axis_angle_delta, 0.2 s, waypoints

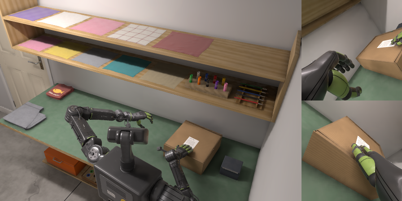R 506 -16 81, 22 1 -97, 97 1 22, 30, tips 55 104 74, 27 143 97, 4 154 101, -18 145 98, -40 123 85. L 530 266 222, 41 -28 -87, -73 47 -50, 51, tips 15 -14 125, 21 -80 126, 4 -80 126, -12 -81 122, -28 -83 109. Base. Camera -555 -539 1384, 66 47 -58, 58 -81 0

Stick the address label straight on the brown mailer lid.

right position: -1.0 0.0 -0.4; rotation: -0.08 1.00 0.04 1.4; gripper: 1.5; thumb: 0.0 0.0 0.1; index: 0.0 -0.1 0.1; middle: 0.1 -0.9 0.9; ring: 0.0 0.0 0.0; little: 0.0 0.0 0.0
left position: 0.0 0.0 0.0; gripper: 5.2; thumb: 0.0 0.0 0.0; index: 0.0 0.0 0.0; middle: 0.0 0.0 0.0; ring: 0.0 0.0 0.0; little: 0.0 0.0 0.0
base: 0.0 0.0 0.0
